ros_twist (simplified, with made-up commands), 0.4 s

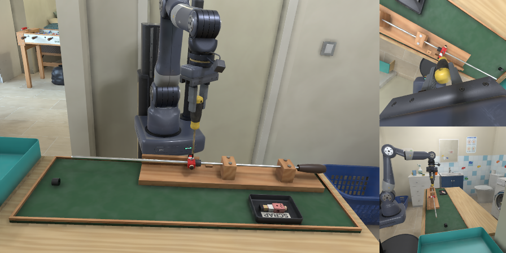R 474 -1 1044, 0 1 -100, 50 -87 -1, 31. Base. Camera 1200 -271 1332, -86 30 -42, 29 95 8

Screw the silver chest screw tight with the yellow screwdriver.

twist: {linear: {x: 0.000, y: 0.000, z: 0.001}, angular: {x: 0.01, y: -0.02, z: 2.16}}
gripper: {position: 0.021}
cmd_vel: {linear: {x: 0.000, y: 0.000}, angular: {z: 0.000}}
